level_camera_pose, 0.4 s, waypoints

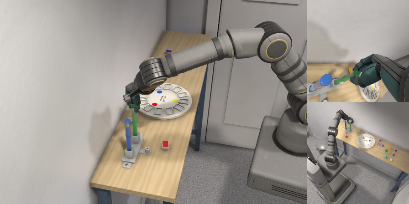R -66 679 847, 0 100 0, -47 0 88, 13, tips 13 26 104, 20 52 105, 5 52 105. Base. Camera 837, -1 61 79, 100 1 0
R483670462500600500453500588013t500500500i500500500m500500500 B500500500

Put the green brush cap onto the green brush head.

R484669462500600500453500588016t500499500i500501500m500502500
